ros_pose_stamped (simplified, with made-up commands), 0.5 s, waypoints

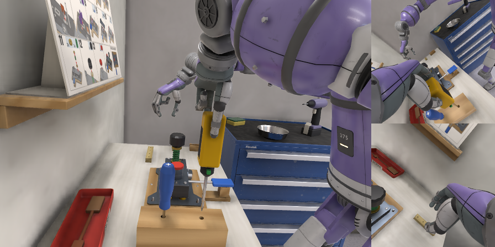R 488 -360 205, 0 -1 -100, 99 11 0, 39, tips 15 20 124, 24 74 125, 6 74 125, -10 40 66. L 428 75 282, 2 2 -100, 15 99 2, 35, tips 16 -20 124, 25 -71 126, 6 -70 125, -10 -43 56. Base. Camera 552 501 403, -16 -95 -26, -99 14 9
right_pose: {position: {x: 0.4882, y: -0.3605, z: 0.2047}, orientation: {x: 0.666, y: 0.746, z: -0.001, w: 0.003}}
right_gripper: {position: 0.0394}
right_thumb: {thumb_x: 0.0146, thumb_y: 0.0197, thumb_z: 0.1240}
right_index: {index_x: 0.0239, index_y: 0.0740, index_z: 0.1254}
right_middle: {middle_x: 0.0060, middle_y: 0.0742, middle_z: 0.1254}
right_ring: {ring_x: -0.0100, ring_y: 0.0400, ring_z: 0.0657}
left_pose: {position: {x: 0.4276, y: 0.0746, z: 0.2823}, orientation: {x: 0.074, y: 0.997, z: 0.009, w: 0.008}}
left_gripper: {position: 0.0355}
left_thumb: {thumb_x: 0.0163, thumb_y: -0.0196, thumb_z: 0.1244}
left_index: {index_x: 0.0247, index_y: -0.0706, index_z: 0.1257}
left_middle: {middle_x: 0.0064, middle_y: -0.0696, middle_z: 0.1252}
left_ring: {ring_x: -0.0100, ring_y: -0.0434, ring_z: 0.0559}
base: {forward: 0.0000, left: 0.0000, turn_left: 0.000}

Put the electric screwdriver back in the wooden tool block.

right_pose: {position: {x: 0.4883, y: -0.3605, z: 0.2045}, orientation: {x: 0.667, y: 0.745, z: -0.001, w: 0.003}}
right_gripper: {position: 0.0396}
right_thumb: {thumb_x: 0.0145, thumb_y: 0.0198, thumb_z: 0.1240}
right_index: {index_x: 0.0235, index_y: 0.0742, index_z: 0.1254}
right_middle: {middle_x: 0.0061, middle_y: 0.0744, middle_z: 0.1249}
right_ring: {ring_x: -0.0100, ring_y: 0.0400, ring_z: 0.0654}
left_pose: {position: {x: 0.4275, y: 0.0753, z: 0.2525}, orientation: {x: 0.070, y: 0.998, z: 0.000, w: 0.001}}
left_gripper: {position: 0.0202}
left_thumb: {thumb_x: 0.0214, thumb_y: -0.0646, thumb_z: 0.1063}
left_index: {index_x: 0.0217, index_y: -0.0474, index_z: 0.1185}
left_middle: {middle_x: 0.0051, middle_y: -0.0489, middle_z: 0.1164}
left_ring: {ring_x: -0.0100, ring_y: -0.0435, ring_z: 0.0560}
